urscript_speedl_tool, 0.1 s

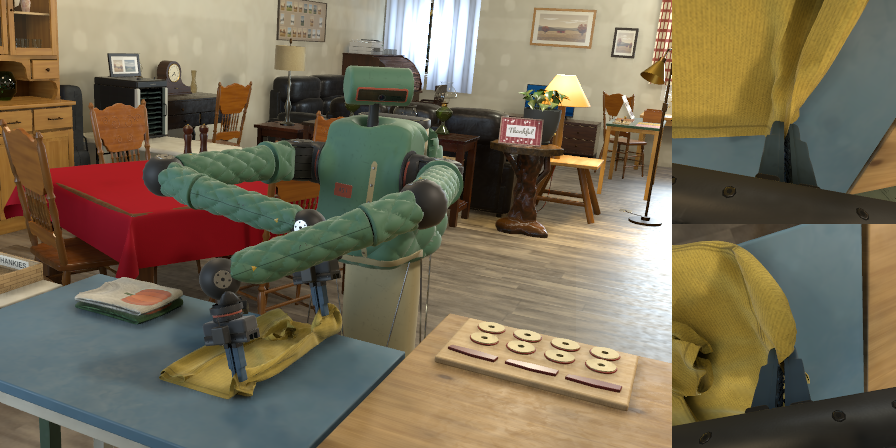R 5 648 1639, 21 94 -28, 82 -32 -47, 4. L -161 701 1380, 25 94 -23, 85 -32 -42, 3. Base. Camera 746, 2 25 97, 100 -6 0

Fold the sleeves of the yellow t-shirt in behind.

speedl(in_tool([-0.011, -0.085, -0.043, -0.27, 0.17, -0.13]), a=5) # right
rq_move(254) # right
speedl(in_tool([0.001, -0.024, -0.013, -0.25, -0.03, 0.02]), a=5) # left
rq_move(255) # left
set_base([0.000, 0.000, 0.00])
